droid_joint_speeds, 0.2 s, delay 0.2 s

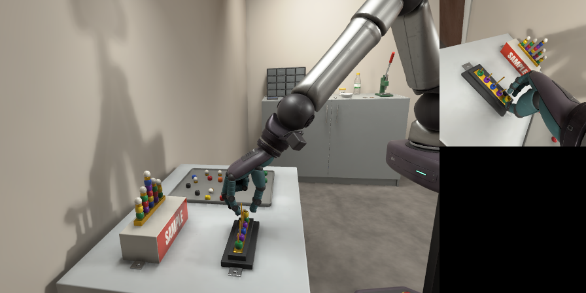R joints -22 38 -3 95 -40 15 55, 619 171 60, 0 0 -100, 100 1 0, 19, tips 15 30 125, 24 64 126, 6 65 126, -10 40 64, -22 40 57. Torso joints 634. Base. Camera 691 768 365, -3 -96 -26, -100 5 -5

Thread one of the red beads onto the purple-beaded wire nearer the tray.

[0.77, -0.02, 0.42, -0.02, 0.17, -0.04, -0.65, 0.80, 0.000, 0.000, 0.000, 0.000, 0.000, 0.000, 0.000, 0.000, 0.000, 0.000, 0.000, 0.000, 0.000, 0.000, 0.000, 0.000, 0.000, 0.000, 0.00]
